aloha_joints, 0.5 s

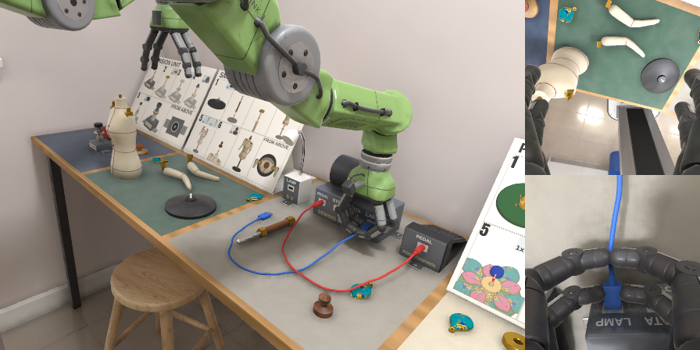R joints 20 17 20 41 151 95 57, 516 -352 32, -3 1 -100, 27 96 0, 0, tips 19 -8 131, 18 5 131, -18 13 130, -18 -14 130. L joints 0 6 55 57 105 165 -166, 550 199 301, 0 0 -100, 0 -100 0, 126, tips 18 74 147, 18 -74 147, -18 -74 147, -18 74 147. Torso joints 830. Base. Camera -193 -499 434, 81 45 -38, 50 -86 6
[0.006, 0.109, 0.962, 0.995, 1.830, 2.880, -2.889, 1.00, 0.018, 0.074, 0.147, 0.018, -0.074, 0.147, -0.018, -0.074, 0.147, -0.018, 0.074, 0.147, 0.342, 0.292, 0.352, 0.716, 2.640, 1.665, 0.995, 0.00, 0.019, -0.008, 0.131, 0.018, 0.005, 0.131, -0.018, 0.013, 0.130, -0.018, -0.014, 0.130, 0.830, 0.000, 0.000, 0.000]

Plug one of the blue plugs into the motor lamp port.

[0.006, 0.100, 0.971, 0.996, 1.828, 2.883, -2.892, 1.00, 0.018, 0.074, 0.147, 0.018, -0.074, 0.147, -0.018, -0.074, 0.147, -0.018, 0.074, 0.147, 0.342, 0.265, 0.372, 0.740, 2.633, 1.681, 0.988, 0.00, 0.019, 0.013, 0.114, 0.018, -0.026, 0.103, -0.018, -0.016, 0.107, -0.018, 0.015, 0.107, 0.830, 0.000, 0.000, 0.000]
